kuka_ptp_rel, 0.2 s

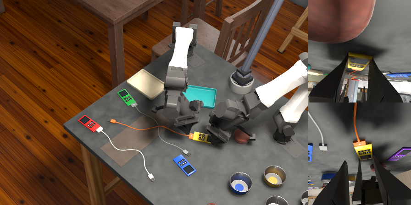R joints 44 48 52 76 55 -85, 364 77 60, -35 45 -82, -77 -64 -2, 47. L joints 26 -17 149 14 75 -21, 288 157 14, 37 -47 -80, 78 62 0, 39. Camera 1100 819 1392, -40 -52 -75, -81 59 2

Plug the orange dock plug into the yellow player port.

R: PTP_REL {A1 -0.09, A2 -0.01, A3 -0.19, A4 0.38, A5 0.00, A6 -0.06}
L: GRIP(28.7)
